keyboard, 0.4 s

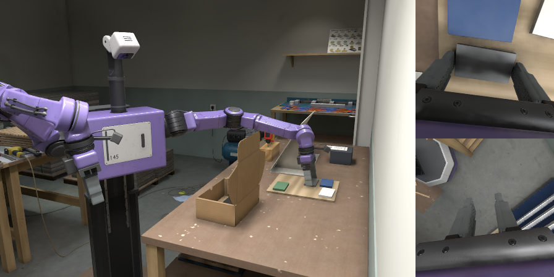R -288 333 798, 15 99 9, 52 0 -86, 34. L 464 548 1467, 18 98 -9, -45 0 -89, 94. Base. Camera 574, 0 23 97, 100 1 0

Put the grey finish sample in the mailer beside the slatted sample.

L> l1 x6
